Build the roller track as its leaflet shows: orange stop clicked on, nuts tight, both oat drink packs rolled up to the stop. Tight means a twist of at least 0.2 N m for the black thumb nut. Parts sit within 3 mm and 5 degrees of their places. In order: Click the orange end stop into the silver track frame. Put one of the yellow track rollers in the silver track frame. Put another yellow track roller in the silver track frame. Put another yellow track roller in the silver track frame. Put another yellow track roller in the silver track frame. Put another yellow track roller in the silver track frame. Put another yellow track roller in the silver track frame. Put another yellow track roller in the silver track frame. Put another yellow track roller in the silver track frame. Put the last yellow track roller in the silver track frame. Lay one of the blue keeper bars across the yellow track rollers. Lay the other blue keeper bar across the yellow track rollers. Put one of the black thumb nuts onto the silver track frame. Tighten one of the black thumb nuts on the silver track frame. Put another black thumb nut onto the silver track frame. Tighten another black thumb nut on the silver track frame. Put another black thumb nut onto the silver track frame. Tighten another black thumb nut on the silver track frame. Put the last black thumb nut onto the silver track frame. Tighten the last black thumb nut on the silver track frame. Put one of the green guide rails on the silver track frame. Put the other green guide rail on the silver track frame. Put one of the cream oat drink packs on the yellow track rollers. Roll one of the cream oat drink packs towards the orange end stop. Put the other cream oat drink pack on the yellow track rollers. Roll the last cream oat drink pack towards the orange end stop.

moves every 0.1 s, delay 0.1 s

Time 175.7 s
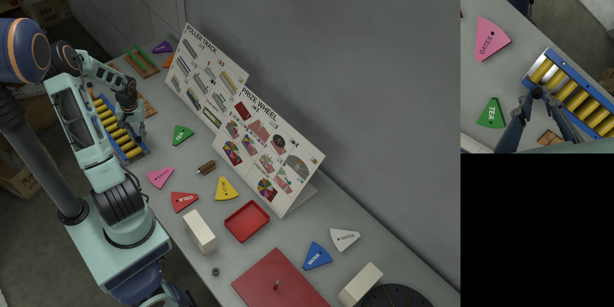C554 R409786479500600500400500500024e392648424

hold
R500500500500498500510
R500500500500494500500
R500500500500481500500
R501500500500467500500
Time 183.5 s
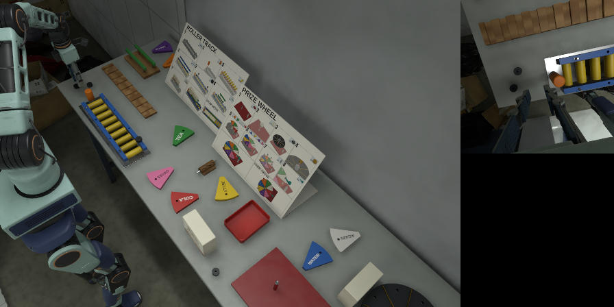C554 R336779555500600500579500439034e342660481

R502520532501446500500
R501520530501450500500
R501518526501455500500
R501516518500468500500
R501514511500480500500
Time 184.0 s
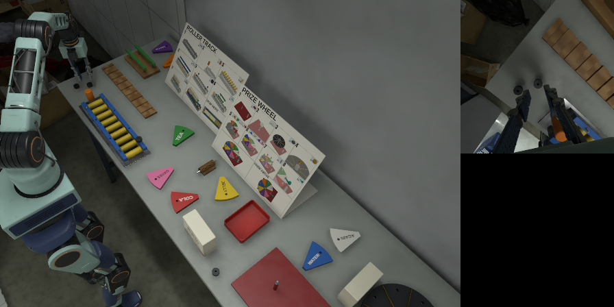C554 R337789569500600499598500519035e348679491

R500508505501491500500
R500502502
R500500500501500500500
hold
R500501500
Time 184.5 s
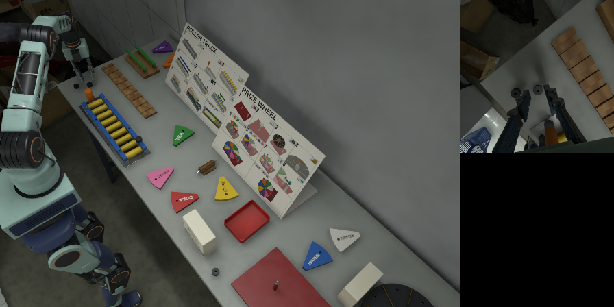C554 R337791571500600500596500528034e349681492

R500508498
R501516497500501500500
R501519498
R501517499
R500509500
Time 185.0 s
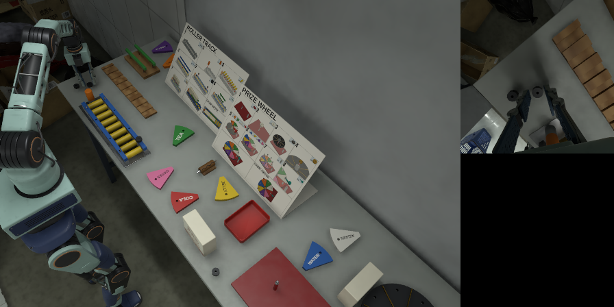C554 R337798570500600500596500527034e349685493

R500503500
hold
R500500500500500500482
hold
hold
hold
